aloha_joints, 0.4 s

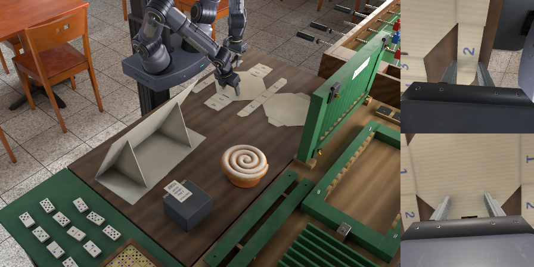R joints -1 37 10 101 -6 42 -76, 468 -74 17, 0 37 -93, 100 0 0, 70. L joints -17 23 2 128 -31 39 -45, 331 126 12, 0 -1 -100, -100 -1 0, 42. Torso joints 418. Base. Camera 1296 -1232 1046, -49 55 -68, 75 66 0
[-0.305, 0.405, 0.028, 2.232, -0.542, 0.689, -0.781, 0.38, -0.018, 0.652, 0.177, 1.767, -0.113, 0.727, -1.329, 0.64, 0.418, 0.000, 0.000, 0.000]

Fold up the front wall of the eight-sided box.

[-0.202, 0.515, 0.090, 2.027, -0.353, 0.986, -0.977, 0.33, -0.017, 0.664, 0.174, 1.772, -0.115, 0.712, -1.328, 0.64, 0.417, 0.000, 0.000, 0.000]
